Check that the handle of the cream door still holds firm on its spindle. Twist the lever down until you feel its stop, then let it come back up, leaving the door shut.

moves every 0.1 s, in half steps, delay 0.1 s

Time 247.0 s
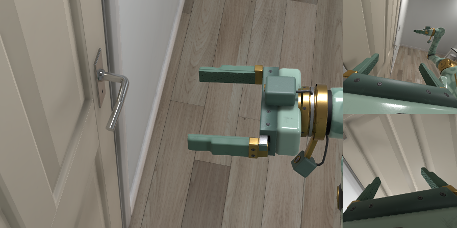C558 R514651353402515512485483403110e589713350 L473649247509524597599504489110e448696158

hold
R499508506504498499500
R497522518509496497500
R495538536517492494500
R493554549524488489500
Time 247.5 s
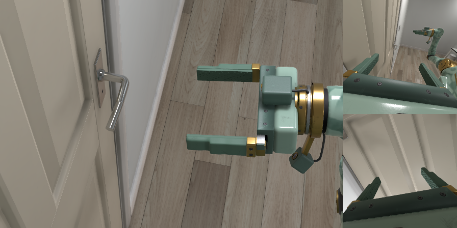C558 R514654355402515511487487402110e589714350 L473649247509523597599504489110e448696158

R491564557530484488500
R491568557530484488500 L502498498
R492566555532484489500
R492564551532484489500
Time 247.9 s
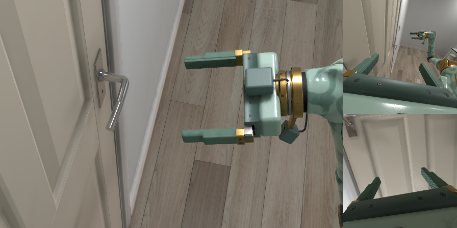C558 R512666366402521505496506400110e591720346 L473649247509524597599504489110e448696158

R492562551532484489500
R495560550532484489500
R495558546532484489500
R495558544532484489500
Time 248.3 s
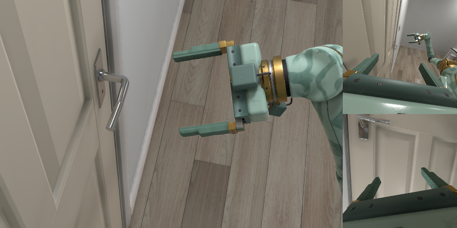C558 R510680378404529498511531406110e594720345 L473649247509524597599504489110e448696158

R494556540534484489500
R494554540534482489488
R495550536534482489500
R493548533534484489485
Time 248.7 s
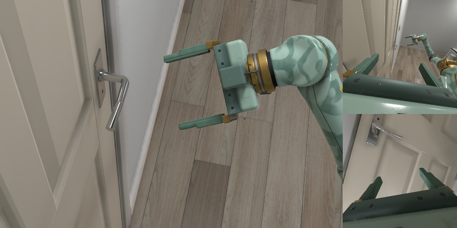C558 R509692387407537494526551418098e596717346 L473649247509524597599504489110e448696158

R494544529534484491500e495486509
R492542527534482491488
R492540525534482491500
R491540523534484491488
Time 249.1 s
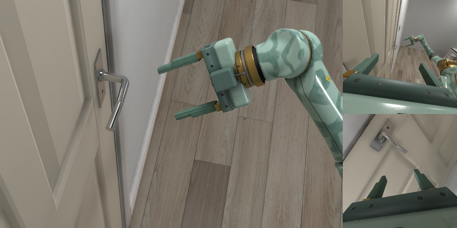C558 R507700392410543492537565434074e595713348 L473649247509524597599504489110e448696158

R489536521534484491500
R489532517534484491488
R488528514534484491500
R486528510534484491500
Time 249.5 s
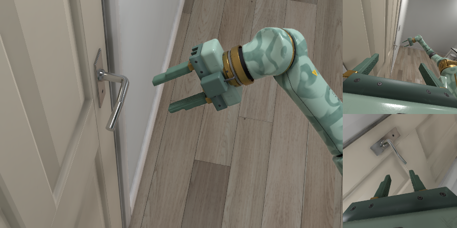C558 R505708397414551493548576456050e595709350 L473649247509524597599504489110e448696158

R485522508533484493500
R485520506529486494500
R487514504523488495500
R492508501517492496500
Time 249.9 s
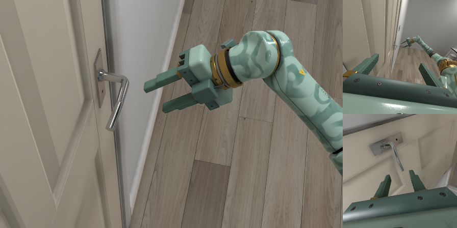C558 R501714399418557497557581483050e594707351 L473649247509524597599504489110e448696158

R496502499509496497500
hold
hold
R500500500
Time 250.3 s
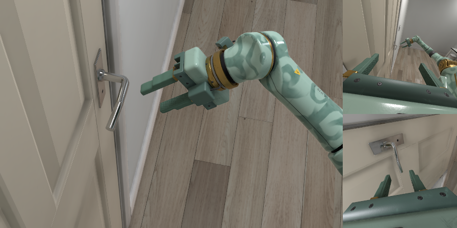C558 R500715399419559497559580489050e593705352 L473649247509524597599504489110e448696158

hold
R496502499
R482510497
R464524497
R444538496e465512507 L500500500
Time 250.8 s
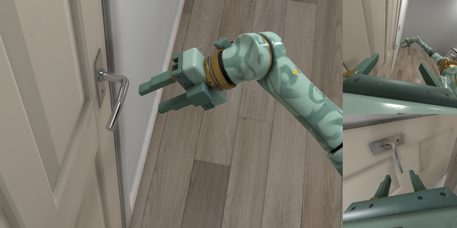C558 R499715399419559497558580489050e592705352 L473649247509524597599504489110e448696158

R432546496e450520507
R430548496498500502500e443526504
R436544496
R450534495
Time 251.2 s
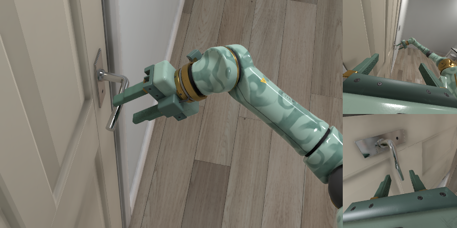C558 R486725398419559497558580488050e583709353 L473649247509524597599504489110e448696158

R466524495500500500460
R482512497500500500460
R494504499502500500462
R498506502506500499500
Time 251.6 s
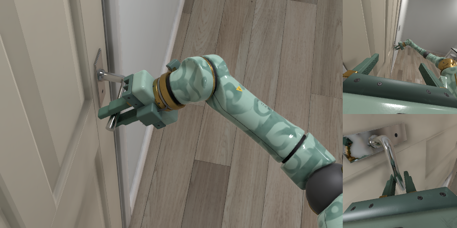C558 R478730398419558496558580488016e576712353 L473649247509524597599504489110e448696158

R497512504512502498500
R497522506523502495500
R497530508531502495500
R496532512537502493500
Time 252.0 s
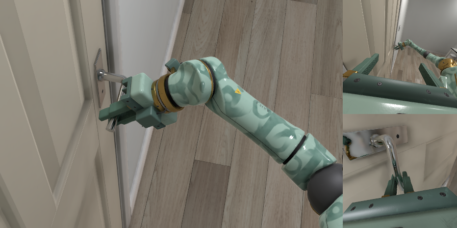C558 R478731398420560501560580496016e577712353 L473649247509523597599504489110e448696158

R496534514539502494500
R498532516539500494500
R497532518541500494500e509518491
R497530520541500494500e508522489
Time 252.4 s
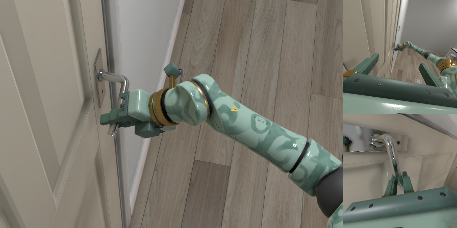C558 R478736400423562516564576513016e581713352 L473649247509523597599504489110e448696158

R497528522539500494500
R497524520533498495500
R497518518527498496500
R496514514516498498500
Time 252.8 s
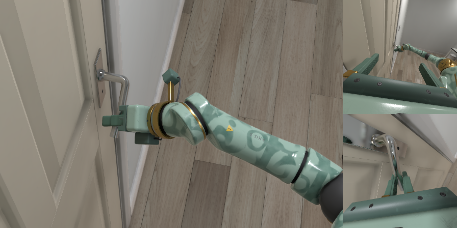C558 R479741403426559534568566533016e582715351 L473649247509523597599504489110e448696158

R495508507
hold
hold
R495506507506498501500
R497510510510498500500
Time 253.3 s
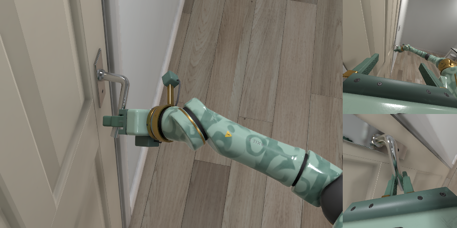C558 R479742404427557537568563537016e583716350 L473649247509523597599504489110e448696158

R496512512514498498500
R498512514516498498500
R498512514517498496500
R498512514517498496500
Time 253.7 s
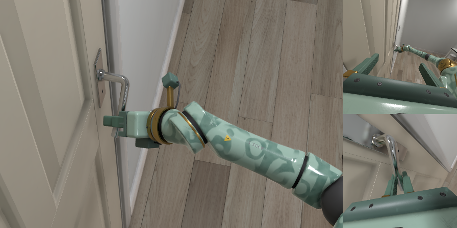C558 R479743405427556540569560541016e583717350 L473649247509523597599504489110e448696158

R498512514517498496500
R500514516519500495500
R499516518517500492500
hold
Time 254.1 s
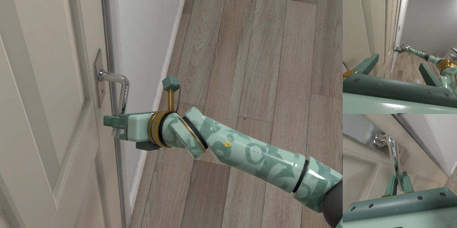C558 R479743406426552544568558546016e584718349 L473649246509523597599504489110e448696158

hold
hold
R499512510501500492500
R499508504489500494500
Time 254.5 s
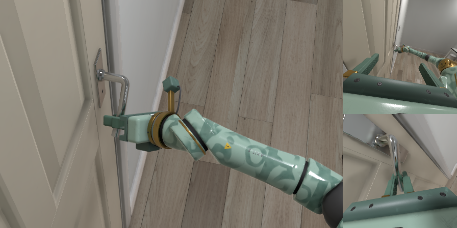C558 R479743406426551545568557546016e584718349 L473649246509523597599504489110e448696158

R496502497476500498500
R496494489469498503500
R496490489465500505500
R496490489465500505500e489494504
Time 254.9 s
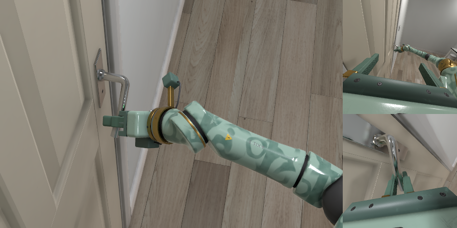C558 R479742404426556537567564538016e583715350 L473649246510523597599504489110e448696159

R496488489465500505500
R496488489465500505500
R497488491463500505500
R497488491463500505500
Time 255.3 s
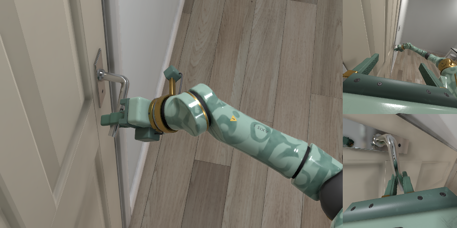C558 R478737400423560522564574521016e582713352 L473649247509523597599504489110e448696158

R497488493463500505500
R497488493465500505500
R497488495467500503500
R497492495469502503500
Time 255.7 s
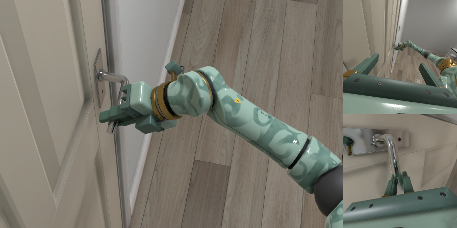C558 R478732398420560507560580502016e579712353 L473649246509523597599504489110e448696158

R496496497478502501500
R498502500484502500526
hold
hold
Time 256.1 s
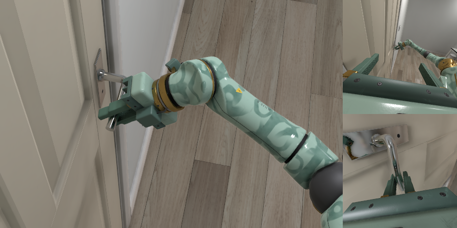C558 R478730398419559499559581491034e577711353 L473649247509523597599504489110e448696158

hold
R504496499
R516488500
R532476501
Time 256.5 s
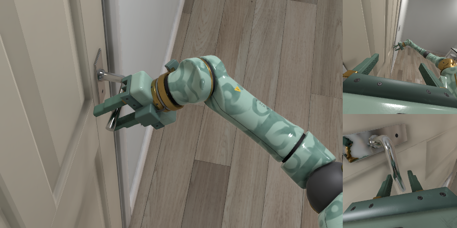C558 R477731398419559497559580488042e576711353 L473649247509523597599504489110e448696158

R554462502e546480501
R568452504500500500540e557476496
R574448503500500500540e559474495
R570448502502498500540
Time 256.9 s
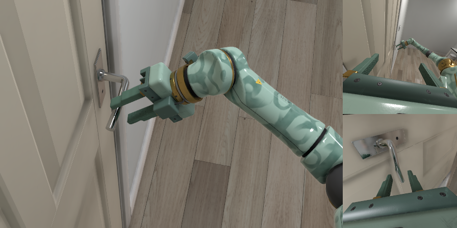C558 R485725398419559498558580488042e585707353 L473649247510523597599504489110e448696158

R557460500502498500532
R540472502
R522486501
hold
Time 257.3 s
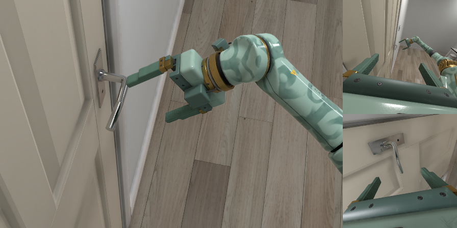C558 R499715399419558498558581489110e594704352 L473649247510523597599504489110e448696158

hold
hold
hold
hold
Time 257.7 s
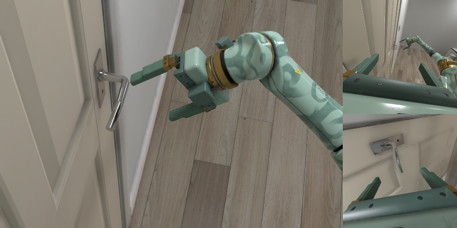C558 R500715399419558498558581489110e594704352 L473649247509524597599504489110e448696158

hold
hold
hold
hold
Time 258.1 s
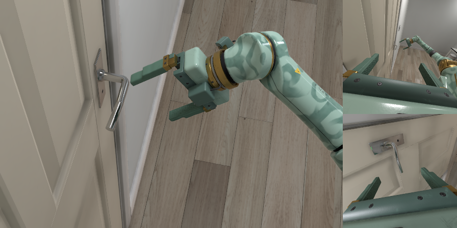C558 R500715399419558498558580489110e594704352 L473649247509524597599504489110e448696158

done
